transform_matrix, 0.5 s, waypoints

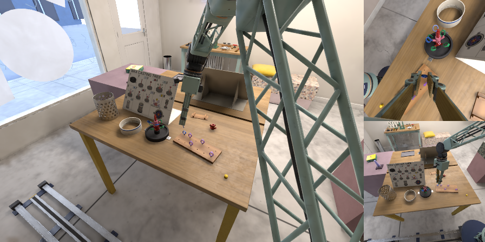R 777 219 135, -23 19 -96, 97 -5 -24, 21. Base. Camera 67 212 651, 80 1 -59, 2 -100 0
matrix: 0.097 0.969 -0.225 0.777 0.981 -0.055 0.188 0.219 0.170 -0.239 -0.956 0.135; gripper: 0.021
base: 0.000 0.000 0.000

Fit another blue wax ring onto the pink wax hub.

matrix: 0.613 0.769 -0.182 0.826 0.787 -0.615 0.054 0.297 -0.070 -0.176 -0.982 0.147; gripper: 0.000
